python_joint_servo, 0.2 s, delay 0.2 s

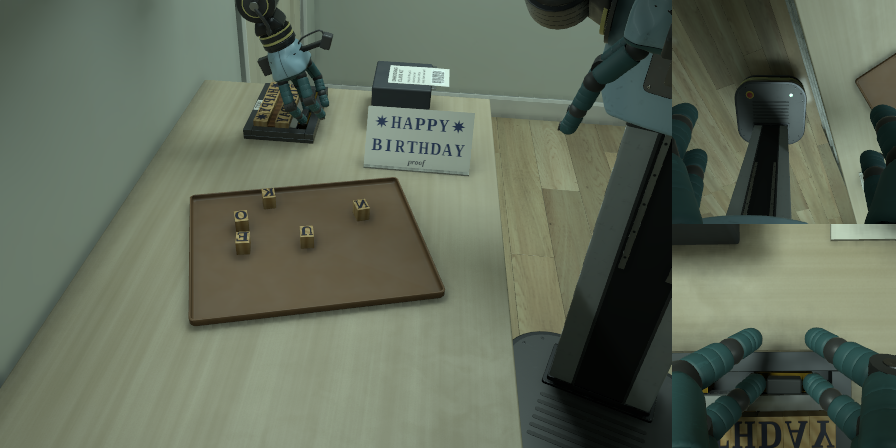R joints 37 121 -98 77 -39 73 94, 55 -630 42, -14 38 -91, 94 34 0, 28, tips 19 -22 131, 19 22 131, -19 22 130, -19 -22 131. L joints 125 -2 -93 70 -56 98 -17, 404 -77 326, 0 0 -100, 0 -100 0, 112, tips 19 66 131, 19 -66 131, -19 -66 131, -19 66 131. Torso joints 646. Base. Camera 1010 -82 629, -70 -37 -61, -47 88 1
right.servo_j([0.642, 2.103, -1.706, 1.342, -0.684, 1.278, 1.644])
right.gripper.move(0.028)
right.move_thumb(0.019, -0.022, 0.131)
right.move_index(0.019, 0.022, 0.131)
right.move_middle(-0.019, 0.022, 0.130)
right.move_ring(-0.019, -0.022, 0.131)
left.servo_j([2.181, -0.027, -1.627, 1.228, -0.969, 1.707, -0.292])
left.gripper.move(0.112)
left.move_thumb(0.019, 0.066, 0.131)
left.move_index(0.019, -0.066, 0.131)
left.move_middle(-0.019, -0.066, 0.131)
left.move_ring(-0.019, 0.066, 0.131)
torso.move(0.646)
base.move(0.000, 0.000, 0.000)

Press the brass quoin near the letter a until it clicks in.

right.servo_j([0.632, 2.116, -1.690, 1.350, -0.683, 1.298, 1.647])
right.move_middle(-0.019, 0.022, 0.132)
right.move_ring(-0.019, -0.022, 0.132)
left.servo_j([2.183, -0.021, -1.626, 1.233, -0.968, 1.708, -0.291])
